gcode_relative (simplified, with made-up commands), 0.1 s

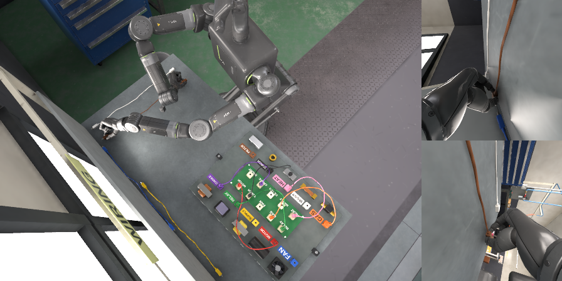R 276 -152 13, -78 -9 -62, 12 -99 0, 2, tips 15 34 124, 16 58 125, 7 44 69, -10 40 61, -21 40 55. L 750 -89 13, 78 10 -62, -13 99 0, 2, tips 15 -33 124, 16 -56 126, 7 -44 69, -10 -40 61, -21 -40 55. Base. Camera 539 564 1169, -17 -29 -94, -85 53 -1

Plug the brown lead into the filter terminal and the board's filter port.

T1 G91 G1 X0.0 Y0.0 Z0.9 A0.0 B0.0 C0.0 S0.0
T2 G91 G1 X0.4 Y0.2 Z1.2 A0.0 B0.0 C0.0 S0.0
